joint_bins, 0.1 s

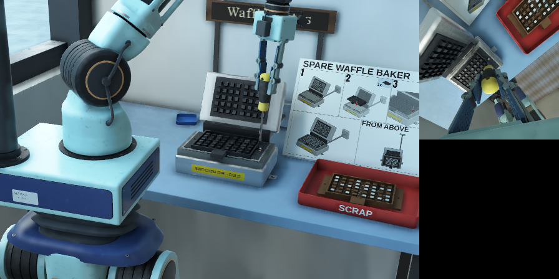R joints 46 40 29 79 -18 70 20, 520 -251 263, -7 5 -100, -57 -82 -1, 31. Torso joints 426. Base. Camera -936 -456 713, 90 22 -39, 25 -97 4

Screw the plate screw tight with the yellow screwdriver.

130 129 135 130 120 129 91 39 128 128 128 128
